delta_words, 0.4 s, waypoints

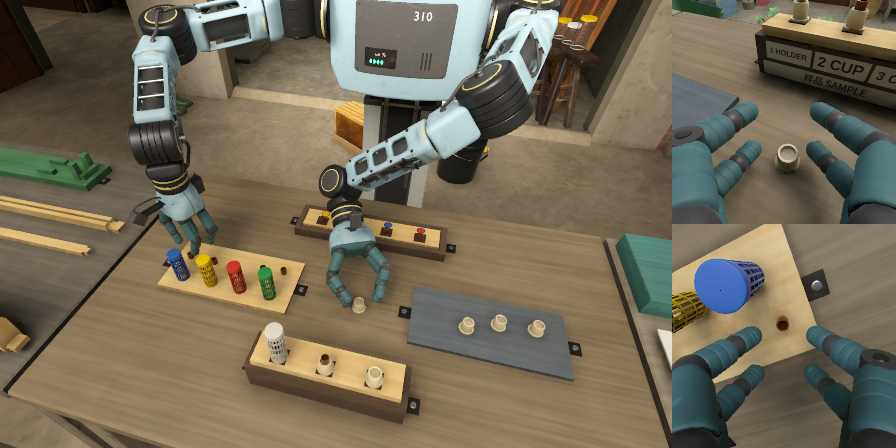R -291 549 534, 0 100 0, -80 0 60, 34, tips 19 -25 131, 19 25 131, -19 25 131, -19 -25 131. L 40 555 397, 16 41 -90, -99 0 -17, 40, tips 19 28 131, 19 -28 131, -19 -28 131, -19 28 131. Base. Camera 598, -1 69 72, 100 1 0

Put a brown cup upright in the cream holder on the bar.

Rt500500500i500500500m500500500r500500500 L right 2 up 7 away 3 tipaway 27 cw 5 tipleft 3 open 1t500500499i500500500m500500500r500500500 B500500500
